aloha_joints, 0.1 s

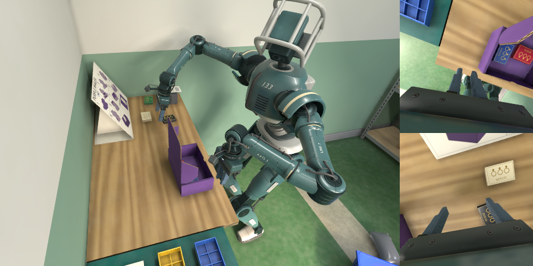R joints 105 48 -119 98 -93 62 -129, 528 -255 94, 24 1 -97, -2 -100 -1, 87. L joints 67 69 -63 126 80 -95 62, 388 284 138, 14 2 -99, 14 -99 0, 21. Torso joints 363. Base. Camera 685 801 832, -28 -73 -63, -95 31 6
[1.176, 1.205, -1.101, 2.200, 1.388, -1.660, 1.079, 0.19, 1.837, 0.839, -2.069, 1.706, -1.617, 1.089, -2.251, 0.79, 0.363, 0.000, 0.000, 0.000]

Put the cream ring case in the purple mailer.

[1.176, 1.204, -1.101, 2.200, 1.388, -1.661, 1.080, 0.19, 1.809, 0.893, -2.059, 1.590, -1.597, 1.069, -2.409, 0.79, 0.363, 0.000, 0.000, 0.000]
